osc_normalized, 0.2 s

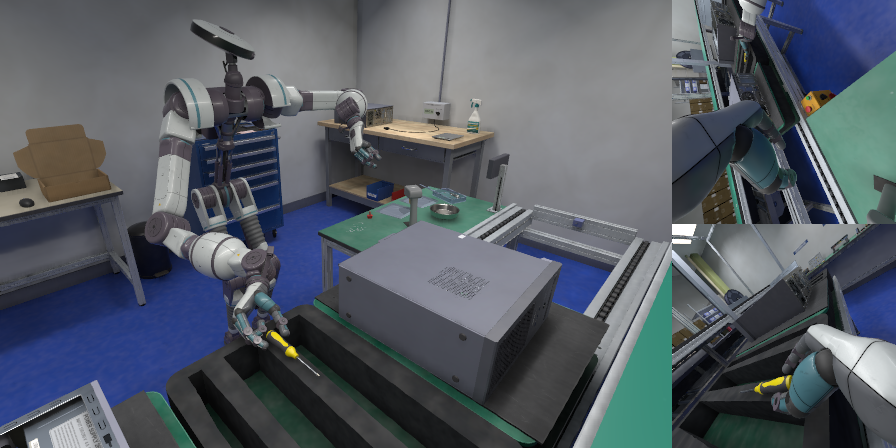R 925 -463 877, 94 0 -34, 0 -100 1, 23, tips 21 28 153, 22 89 155, 8 54 93. L 566 353 1089, 58 48 -66, -39 87 29, 24, tips 21 -27 153, 22 -89 155, 9 -54 93. Base. Camera 1538 -857 1496, -64 65 -41, 71 70 -1

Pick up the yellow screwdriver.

[0.000, 0.000, -0.024, 0.000, 0.000, 0.000, 0.60, 0.000, 0.000, 0.000, 0.000, 0.000, 0.000, 0.000, 0.000, 0.000, 0.000, 0.000, 0.000, 0.000, 0.000, 0.000, 0.60, 0.000, 0.000, 0.000, 0.000, 0.000, 0.000, 0.000, 0.000, 0.000, 0.000, 0.000, 0.000]
